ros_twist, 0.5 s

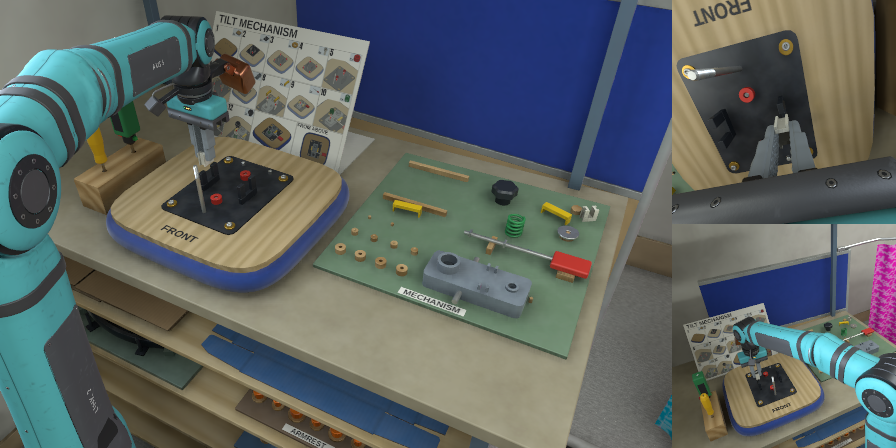R 601 -216 138, 0 0 -100, 70 72 0, 14. Base. Camera -415 -235 739, 76 -18 -63, -25 -97 -1

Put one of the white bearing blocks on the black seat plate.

twist: {linear: {x: 0.001, y: -0.001, z: -0.022}, angular: {x: 0.00, y: 0.00, z: 0.02}}
gripper: {position: 0.009}
cmd_vel: {linear: {x: 0.000, y: 0.000}, angular: {z: 0.000}}
